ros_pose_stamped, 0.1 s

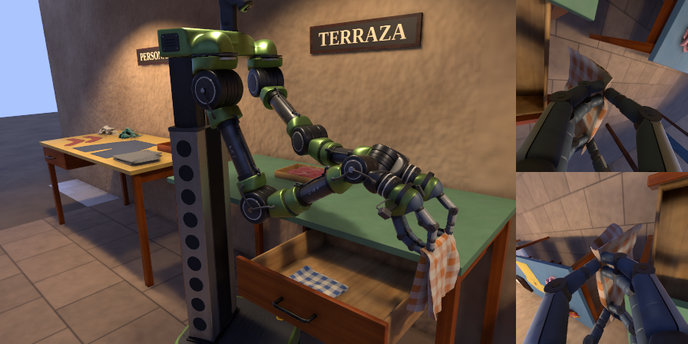R 682 -403 940, 47 -16 -87, -75 44 -49, 0, tips 0 -11 146, 12 6 147, -12 5 147. L 730 -298 939, 46 -19 -87, 85 -17 49, 0, tips 0 12 145, 12 -5 146, -12 -5 147. Base. Camera 615 -1296 1355, -35 90 -26, 94 35 -4
right_pose: {position: {x: 0.6822, y: -0.4026, z: 0.9400}, orientation: {x: -0.493, y: 0.831, z: -0.195, w: 0.168}}
right_gripper: {position: 0.0000}
right_thumb: {thumb_x: 0.0000, thumb_y: -0.0110, thumb_z: 0.1459}
right_index: {index_x: 0.0115, index_y: 0.0063, index_z: 0.1466}
right_middle: {middle_x: -0.0115, middle_y: 0.0047, middle_z: 0.1472}
left_pose: {position: {x: 0.7300, y: -0.2980, z: 0.9394}, orientation: {x: 0.754, y: 0.603, z: 0.125, w: 0.227}}
left_gripper: {position: 0.0000}
left_thumb: {thumb_x: 0.0000, thumb_y: 0.0118, thumb_z: 0.1450}
left_index: {index_x: 0.0115, index_y: -0.0049, index_z: 0.1461}
left_middle: {middle_x: -0.0115, middle_y: -0.0046, middle_z: 0.1469}
base: {forward: 0.0000, left: 0.0000, turn_left: 0.000}

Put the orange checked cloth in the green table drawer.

right_pose: {position: {x: 0.6792, y: -0.4006, z: 0.9247}, orientation: {x: -0.493, y: 0.831, z: -0.195, w: 0.168}}
right_thumb: {thumb_x: 0.0000, thumb_y: 0.0106, thumb_z: 0.1351}
right_index: {index_x: 0.0115, index_y: -0.0093, index_z: 0.1394}
right_middle: {middle_x: -0.0115, middle_y: -0.0128, middle_z: 0.1384}
left_pose: {position: {x: 0.7275, y: -0.2954, z: 0.9250}, orientation: {x: 0.753, y: 0.604, z: 0.125, w: 0.227}}
left_thumb: {thumb_x: 0.0000, thumb_y: -0.0073, thumb_z: 0.1356}
left_index: {index_x: 0.0115, index_y: 0.0092, index_z: 0.1389}
left_middle: {middle_x: -0.0115, middle_y: 0.0122, middle_z: 0.1384}
base: {forward: -0.0001, left: 0.0000, turn_left: 0.000}
